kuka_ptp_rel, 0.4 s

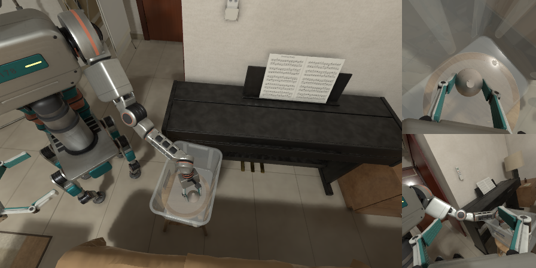R joints 40 24 -16 105 -95 93 -69, 509 -64 1033, -14 99 -7, 98 12 -18, 144. L joints 46 -3 32 35 155 60 -55, 715 338 482, 36 -9 -93, -26 -97 0, 70. Torso joints 223. Camera 972 132 1562, -42 39 -82, 65 76 3

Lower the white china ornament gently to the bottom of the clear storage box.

L: PTP_REL {A1 -0.05, A2 0.01, A3 0.04, A4 0.07, A5 0.11, A6 0.02, A7 -0.09}
L: GRIP(95.0)
